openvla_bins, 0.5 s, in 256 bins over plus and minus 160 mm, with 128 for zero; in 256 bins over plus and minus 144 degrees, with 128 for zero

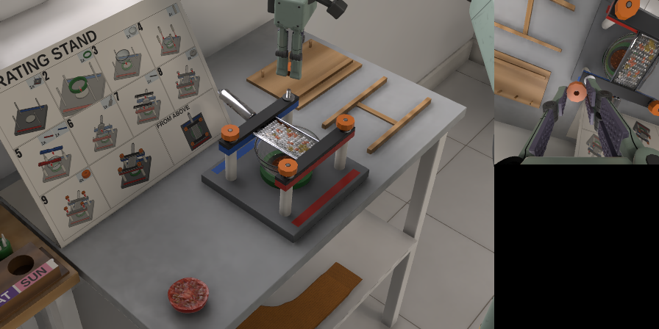R 83 -186 1232, -1 73 69, -36 64 -68, 29. Base. Camera 882, 0 -73 -68

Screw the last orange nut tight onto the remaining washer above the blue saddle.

124 147 120 128 118 118 0 128 128 128
